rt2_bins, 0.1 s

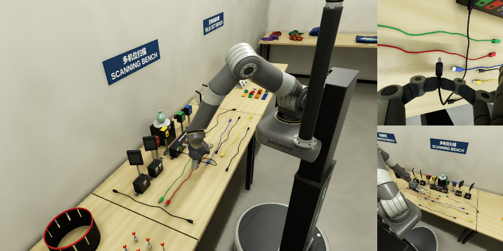R 411 282 96, 22 -28 -93, 25 -91 34, 0, tips 0 -14 158, 30 117 164, 0 8 160, -30 115 165. Base. Camera -272 1027 956, 60 -60 -52, -74 -67 -8

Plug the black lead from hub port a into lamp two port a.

0 139 140 120 128 128 128 255 128 128 128 128 126 128 128 128 128 128 128 128 128 128 128
